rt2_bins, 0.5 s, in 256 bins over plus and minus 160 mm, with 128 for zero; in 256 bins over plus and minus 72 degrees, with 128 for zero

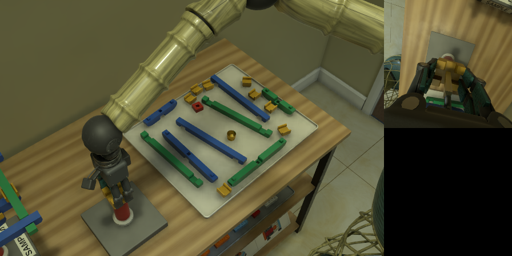R 804 171 178, 1 1 -100, 85 -52 0, 55. Base. Camera 420 650 1147, 22 -59 -78, -94 -34 0

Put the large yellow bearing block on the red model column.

0 128 128 124 128 128 128 150 128 128 128
